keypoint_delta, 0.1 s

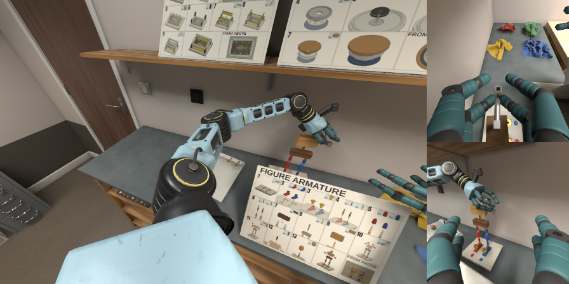R 511 316 245, -10 8 99, 100 0 10, 112, tips 19 -66 131, 19 66 131, -19 66 131, -19 -66 131. L 466 345 455, 77 60 -22, -30 4 -95, 22, tips 19 19 131, 19 -19 131, -19 -8 128, -19 9 128. Base. Head 72 38. Camera 653, 0 62 78, 100 0 0

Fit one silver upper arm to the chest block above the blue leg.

R500500500t500500500i500500500m500500500r500500500 L500506499504498511499498503m500512494r500489494
